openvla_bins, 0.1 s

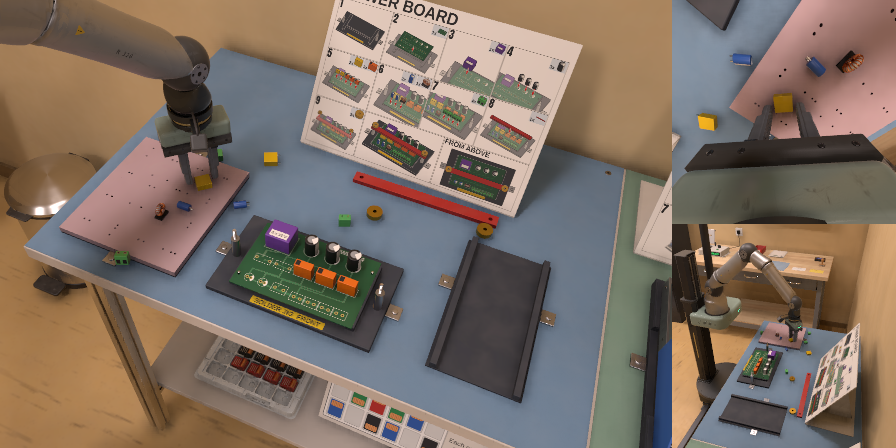R -234 -88 1033, -5 65 76, -92 26 -29, 34. Base. Camera 760, 6 -65 -76

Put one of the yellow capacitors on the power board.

128 124 123 132 127 129 78 128 128 128
